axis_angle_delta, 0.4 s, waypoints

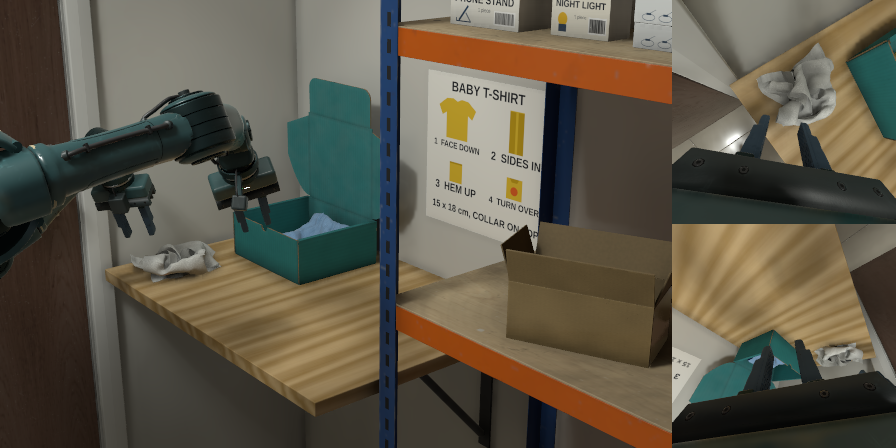R 618 65 197, 39 31 -87, -88 40 -25, 31. L 542 391 110, 36 17 -92, 70 -70 14, 40. Base. Camera -267 -1405 754, 56 77 -31, 81 -59 -1

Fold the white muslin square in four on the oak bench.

right position: 0.0 0.0 0.0
left position: 1.1 1.5 -0.5; rotation: -0.01 0.09 1.00 26.2
